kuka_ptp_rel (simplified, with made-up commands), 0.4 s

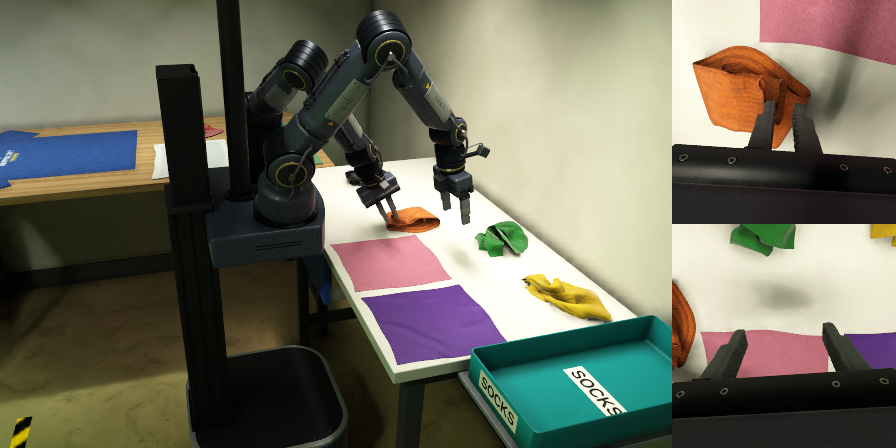R joints 6 31 5 109 -40 33 23, 481 -231 942, 21 2 -98, 9 -100 0, 79. L joints -78 78 -47 120 -64 -15 31, 395 -8 840, 43 0 -90, -90 0 -43, 18. Torso joints 566. Base. Camera -187 -1434 1568, 25 86 -44, 96 -28 1

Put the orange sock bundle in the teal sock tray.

R: PTP_REL {A1 -0.05, A2 -0.01, A3 0.03, A4 -0.06, A5 0.03, A6 0.10, A7 0.01}
L: PTP_REL {A1 17.26, A2 -16.02, A3 19.18, A4 1.11, A5 -13.31, A6 18.91, A7 1.05}
L: GRIP(27.8)
